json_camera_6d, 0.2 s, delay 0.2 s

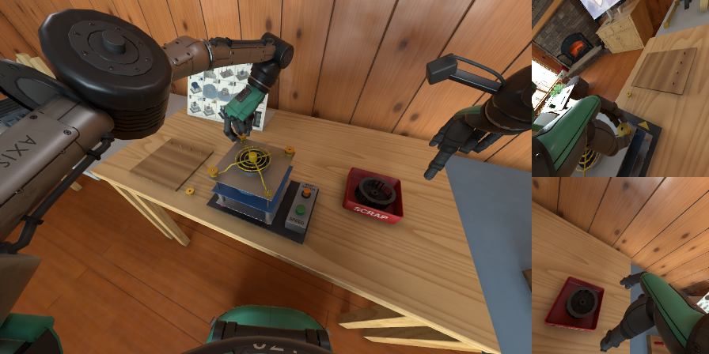R 350 -41 367, 1 66 75, 63 -59 51, 96, tips 15 -12 123, 23 106 124, 6 106 126, -10 40 66, -22 39 60. L -71 -126 523, 2 64 76, 86 -40 32, 19, tips 15 -30 124, 24 -64 125, 6 -64 125, -10 -43 56, -22 -41 51. Base. Head 4 41. Camera 481, -1 -66 -75
{"right": {"position": [0.350, -0.041, 0.367], "rotation": [-0.780, -0.465, 0.419, 0.626, -0.591, 0.509], "gripper": 0.096, "thumb": [0.015, -0.012, 0.123], "index": [0.023, 0.106, 0.124], "middle": [0.006, 0.106, 0.126], "ring": [-0.010, 0.040, 0.066], "little": [-0.022, 0.039, 0.060]}, "left": {"position": [-0.071, -0.126, 0.523], "rotation": [-0.515, -0.650, 0.559, 0.857, -0.403, 0.321], "gripper": 0.019, "thumb": [0.015, -0.030, 0.124], "index": [0.024, -0.064, 0.125], "middle": [0.006, -0.064, 0.125], "ring": [-0.010, -0.043, 0.056], "little": [-0.022, -0.041, 0.051]}, "base": [0.000, 0.000, 0.000], "head": [0.070, 0.717]}

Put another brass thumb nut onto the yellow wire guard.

{"right": {"position": [0.350, -0.041, 0.366], "rotation": [-0.780, -0.465, 0.419, 0.626, -0.591, 0.509], "gripper": 0.096, "thumb": [0.015, -0.012, 0.123], "index": [0.023, 0.106, 0.124], "middle": [0.006, 0.107, 0.125], "ring": [-0.010, 0.040, 0.066], "little": [-0.021, 0.039, 0.060]}, "left": {"position": [-0.072, -0.125, 0.525], "rotation": [-0.203, -0.744, 0.636, 0.979, -0.167, 0.116], "gripper": 0.004, "thumb": [0.017, -0.047, 0.120], "index": [0.022, -0.057, 0.123], "middle": [0.006, -0.056, 0.123], "ring": [-0.010, -0.043, 0.055], "little": [-0.021, -0.041, 0.051]}, "base": [0.000, 0.000, 0.000], "head": [0.070, 0.716]}
